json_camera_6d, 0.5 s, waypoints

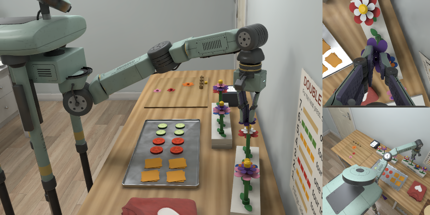R 271 26 1017, 6 92 40, 80 19 -56, 10. Base. Camera 1479, -7 -91 -40
{"arm": {"position": [0.271, 0.026, 1.017], "rotation": [0.590, -0.356, 0.725, 0.805, 0.188, -0.563], "gripper": 0.010}, "base": [0.000, 0.000, 0.000]}

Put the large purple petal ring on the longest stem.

{"arm": {"position": [0.273, 0.033, 1.011], "rotation": [0.587, -0.358, 0.726, 0.807, 0.182, -0.562], "gripper": 0.009}, "base": [0.000, 0.000, 0.001]}
